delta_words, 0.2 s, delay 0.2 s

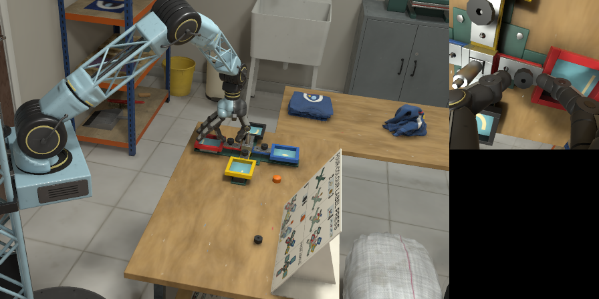R 94 1043 1812, 4 100 0, -100 4 -3, 34, tips 0 -30 176, 30 124 158, 0 27 178, -30 124 157. Base. Camera 1117, 4 52 85, 100 -7 0

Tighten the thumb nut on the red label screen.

R left 1 ccw 4 close 4t500504500i500500500m500497500r500500500
